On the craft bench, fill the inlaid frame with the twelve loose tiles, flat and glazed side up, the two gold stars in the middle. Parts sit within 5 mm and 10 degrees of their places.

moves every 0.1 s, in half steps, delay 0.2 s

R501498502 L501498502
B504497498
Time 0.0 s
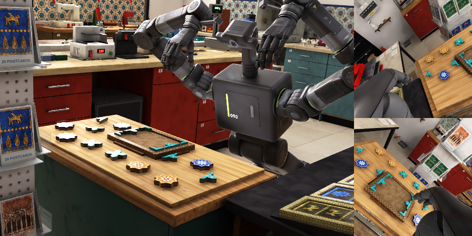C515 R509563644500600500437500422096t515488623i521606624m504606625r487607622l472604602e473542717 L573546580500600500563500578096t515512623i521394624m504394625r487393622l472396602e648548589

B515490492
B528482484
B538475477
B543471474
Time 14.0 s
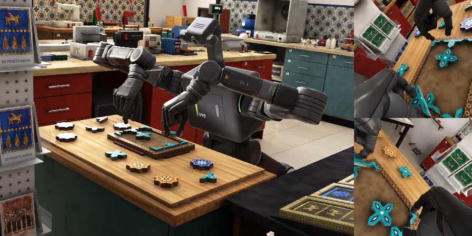C515 R462607617501600499444500417015t515525624i515567625m506543574r490540566l479539559e433564705 L504607587500600499600500502006t515469624i516440625m506456564r490459557l478459552e602574564

R416512531500584500500r500500501e504492495 L494506564502574499500m500500499r499499499
R418520530500582500500e502498492 L495510561500572500500
R429522529503570501500e501506486 L495512554500562500500
R443524525503556501500e500510484 L495512543500550500500
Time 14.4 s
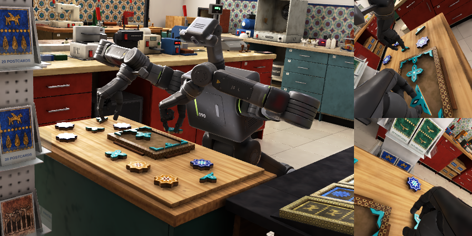C515 R446609622501600499409500459016t515525625i515569626m506543574r490540566l478539560e433563705 L503608599500600500590500456006t516469624i516440625m506455563r490458556l478458551e596576563

R464516514501536502500e500506488 L498510527500532500500
R484508508501518502500e500502493 L499504514500516500500
hold
R501498502500502500500 L502498503
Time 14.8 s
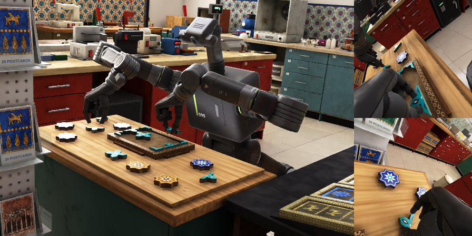C515 R435613626500600500400500494017t515524625i515569626m506543574r490540566l478539560e433564703 L502611607500600499571499429006t516469624i516440625m506455562r490458556l478458551e587579562

R501498502
hold
hold
hold
L503498501
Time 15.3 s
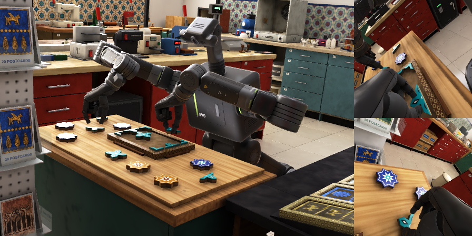C515 R435613626500600500400500495017t515524625i515569626m506543574r490540566l478539560e433564703 L502611607500600500571500429006t516469624i516440625m506455562r490458556l478458551e587579562

hold
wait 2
R501508502 L500506500500502500500t500485495r500499500
R501518502 L498516501501504502500
R501524502 L498522501501504502500
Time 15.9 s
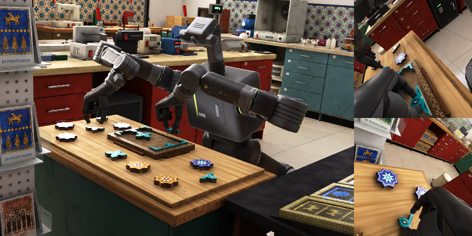C515 R435613626500600500400500495017t515524625i515569626m506543574r490540566l478539560e433564703 L502611607500600500571500429006t516469624i516440625m506455562r490458556l478458551e587579562

R501524502t500505500i500496500 L501524502500504500500t501489497i502511497
R501520502t500507500i500494500 L501518502t501496499i501504499
R501514502i500494500 L501512502t500501500i500499500
R501506502t500505500i501494500 L501506502t500502500
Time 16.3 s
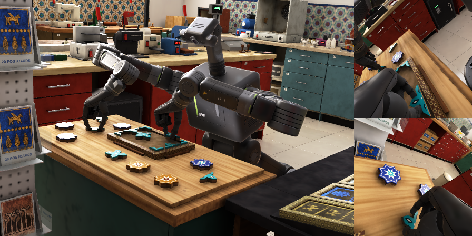C515 R435619626500600500400500495014t515526625i515567626m506543574r490540566l478539560e432566702 L502616607500600500568500427007t515469624i516439625m506455562r490457556l478458551e587582561

Rt500505500i501494500 Lt500502500i499499500
Rt500503499i500495499 Lt501502500i500498500
Rt501509497i501490497m500500498r500500498l501500498 Lt501505500i500493500m500500502r500501501l500501501
Rt501515495i502485494m500500497r500500497l501500497 Lt500505500r500500503
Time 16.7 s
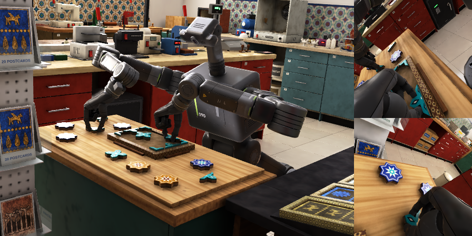C515 R435620626500600500400500495007t515531625i516563626m506543574r490540566l478539560e432567702 L502617607500600500568500427010t515471624i515437626m506455562r490457556l478458551e588583561

Rt502517494i503485494m500500497r500500497 L501492502t500503500m500501507r500501504l501502505
Rt502518494i503484494m500500497r500500497l501500497 L501484502m500500506r500501503l501501504
Rm500500497r500500497 L502474499500498500500m500500506r500502506l501501506e499484503
R501488502t501516495m500500497r500500497l501500498 L506458487500490500500m500500502e509478504
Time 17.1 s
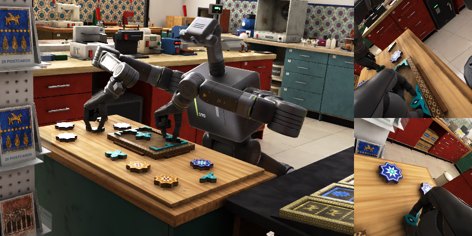C515 R435621626500600500400500495005t515532624i516561625m507543572r490540563l479539557e432568702 L502617607500600500568500427017t515476624i515431626m507456567r490458559l478460554e587583561

R503476501500498500500m500500497r500500497l500500498 L513446471500478500500m500500502r500501505l500501504e528476504
R506454499500492500500 L526460442500460500500m500500502r500500502l500500502
R510434494500482500500m500500497r500501497l500500498 L538478415500442500500
R522440487500464500500e505478513 L546492398500430500500m500500502
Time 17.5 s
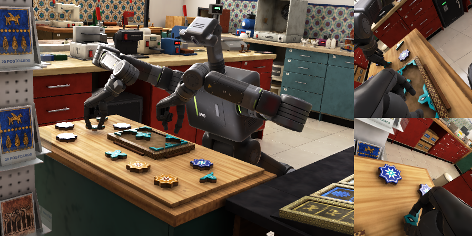C515 R435618626500600500400500494005t515532624i516561625m507544568r490540560l479539554e432567702 L503608602500600500577500436018t515476624i515430626m507456571r490460565l478461559e590579562

R533460481500446500500t502517495m500500497l500501498e501486518 L550496389500424500500
R537480476498432501500e494502522 L549498387499422498500m500500502
R537492473498424501500m500501498r499501499l500501499e490514522 L547500383497420499500
R540498474500422500500 L547502383497420499500
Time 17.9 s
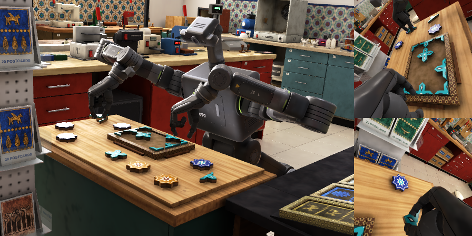C515 R440607623500600500407500463005t515532624i516561625m507544565r490541557l479540552e433562705 L513607579500600501599501484018t515476624i515430626m507456573r490460566l478461560e609580565

R542500473500422500500 L550504384499420498500
R542498473499422498500m500501499r500502499l500501499 L550510384499420498500
R542498473499422498500e491526501 L547518388497424499500e516502507
R542498473497422499500e494522494 L541522401497432499500
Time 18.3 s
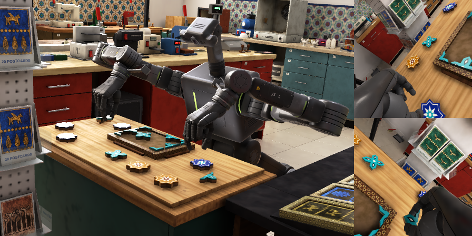C515 R449607616500600501443500418006t515532624i516561625m507545563r490541557l478540552e431566709 L524608553500600501590500543018t515476624i515430626m507456574r490460566l478461560e620582569

R542498473497422499500 L533518422497446499500
R542500473500420500500 L521514453499464498500
R540502474500422500500 L508508479499482498500
R540508474500422500500 L501502495
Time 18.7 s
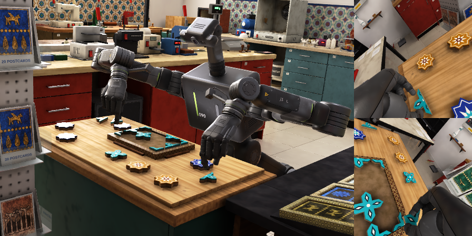C515 R458607609500600500498500400006t515532624i516561625m507545563r490543556l478541551e430571707 L532612533499600500562500579018t515476624i515430626m507456574r490460566l478461560e623583570

R541512475499424498500
R536512478497434499500
R529512483498446501500e515520451
R517508490498466501500
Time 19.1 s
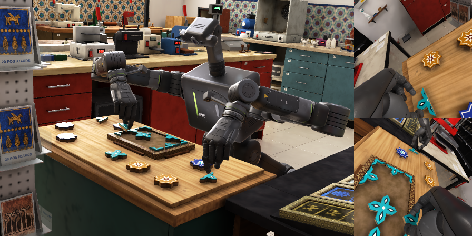C515 R467609603501600500553500415006t515532624i516561625m507545563r490543556l478541551e431579696 L533613531500600500558500582018t515476624i515430626m507456574r490460566l478461560e622584569

R510504497500482500500
Rt503517495
hold
hold
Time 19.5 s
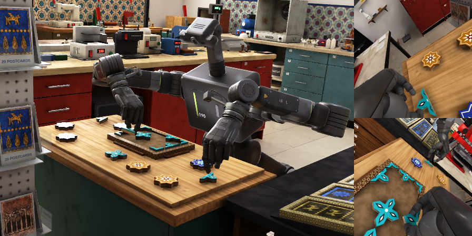C515 R471611601500600500571500429006t515532624i516561625m507545563r490543556l478541551e433582689 L533613532500600500558500581018t515476624i515430626m507456574r490460566l478461560e622584569

hold
R499498503497504507500 L501506502
R501498502497506514500 L501516502
R504506502498504515500 L500524504
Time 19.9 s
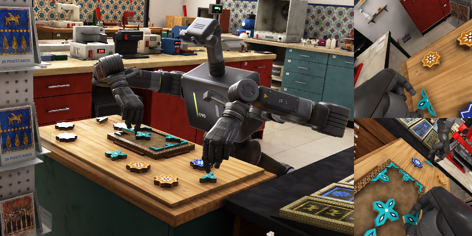C515 R471611601500600500570500429006t516532625i516561625m507545563r490543556l478541551e433582688 L533613532500600500558500581018t515476624i515430626m507456574r490460566l478461560e622584569

R504514502499500514500 L500526504t500498500i500503500
R499522503499500510500 L499520503t500496500i500505500
R499524503499502503500t501513496i501488496 L499512503i500505500
R499520503500502500500t500504499i500496499 L499506503t500496500i500506500
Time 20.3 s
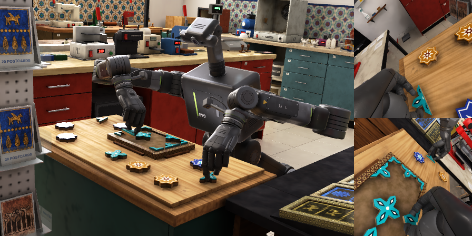C515 R471614601488599498568507427006t516532625i516561625m507545563r490543556l478541551e433581689 L533619532500600500558500581015t515474624i515433626m507456574r490460566l478461560e623585570

R499514503t500499500i500501500 Lt499496500i500506500
R502506503t500499500 Li500506500
R501502502t500499500i500502500 Lt500501500i500503499
Rt500498500i500502500 Lt501495499i501507498m500500499l501500499
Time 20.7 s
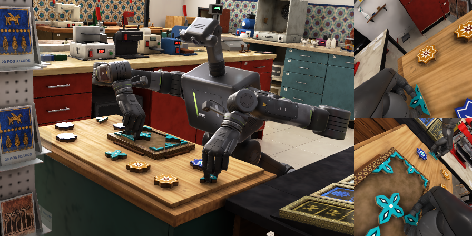C515 R470617601488599499568507427009t515530625i516563626m507545563r490543556l478541551e433582689 L533621532500600500558500581009t515471624i515438626m507456574r490460566l478461560e623586570

Rt500494500i500506500m500500502r500499501l500499501 Lt502488497i502512496m500500497r500500497l501500497
R500496504t500494500i500508500m500501504r500500503l501498503 Lt502483495i503514495
R500494504i499508500m500499506r500499504l501498505 Lm500500497r500500497
R499484503t500499500m499500506r500498507 L501486502t501483495i502515495m500500497r500500497l501500498
